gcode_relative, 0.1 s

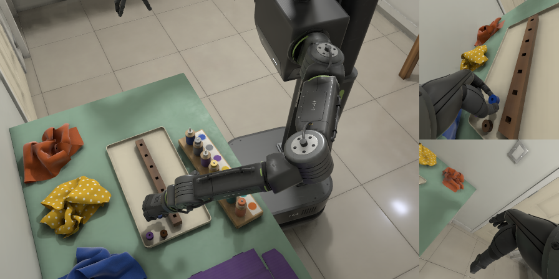R 494 -281 248, 0 0 -100, 100 0 0, 81, tips 13 -10 103, 18 89 104, 3 90 105, -11 90 102, -24 88 86. L 575 360 36, 0 0 -100, -87 50 0, 8, tips 13 -23 104, 14 -50 105, 5 -37 60, -8 -34 53, -18 -33 48. Base. Camera 594 910 1065, -18 -58 -79, -96 29 0

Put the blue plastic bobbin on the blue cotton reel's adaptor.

T2 G91 G1 X-10.8 Y-15.4 Z9.4 A0.0 B0.0 C0.0 S0.0
T2 M100 (middle) 0.1 -0.2 -2.2
T2 M100 (ring) 0.0 0.0 -1.2
T2 M100 (little) 0.0 0.0 -1.4
